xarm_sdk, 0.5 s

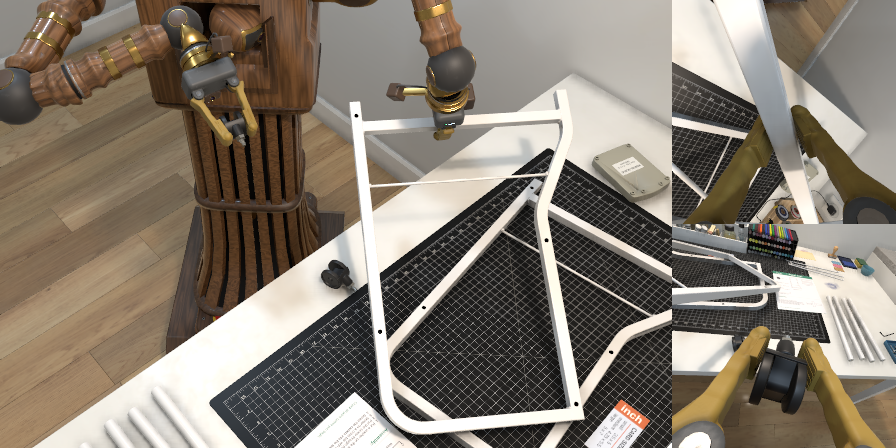R 388 60 1033, 76 52 -40, 57 -82 0, 28. L 290 404 974, -40 6 -92, -91 -17 38, 13. Camera 1299 253 1878, -65 -2 -76, -5 100 1
right.set_servo_cartesian([387.9, 59.7, 1033.0, 180.0, -66.7, 34.7])
right.set_gripper_position(241)
left.set_servo_cartesian([289.9, 403.6, 974.2, 157.2, 6.9, -82.3])
left.set_gripper_position(110)

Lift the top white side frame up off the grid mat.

right.set_servo_cartesian([387.7, 59.4, 1033.1, 180.0, -66.7, 34.7])
right.set_gripper_position(158)
left.set_servo_cartesian([328.1, 325.2, 978.4, 157.1, 6.8, -70.5])
left.set_gripper_position(0)
